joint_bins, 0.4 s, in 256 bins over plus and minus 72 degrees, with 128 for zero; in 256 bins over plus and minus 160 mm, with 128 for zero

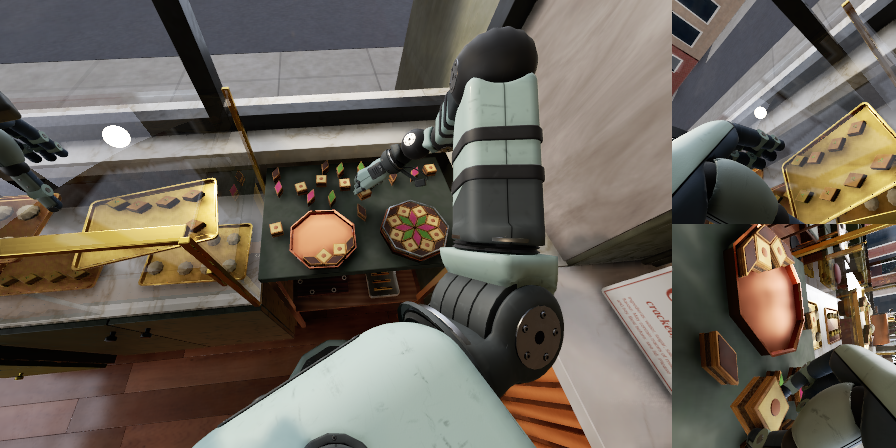R joints 126 27 -30 96 -57 -23 -111, 476 -337 61, 39 -1 -92, 1 100 -1, 18, tips 13 17 105, 12 60 105, 6 36 57, -9 35 51. L joints 163 30 54 105 66 -26 -19, 471 166 393, 0 0 -100, -100 0 0, 81, tips 13 10 103, 18 -89 104, 3 -89 105, -11 -90 102. Torso joints 838. Base. Head -30 58. Camera 114 -35 616, 46 -26 -85, -50 -87 0

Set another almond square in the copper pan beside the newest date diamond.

131 111 128 158 127 138 105 10 128 128 128 128 128 128 128 128 128 128 128 128 128 128 128 128 128 128 128 255 128 128 128 128 128 128 128 128 128 128 128 128 128 128 128 128 128 128
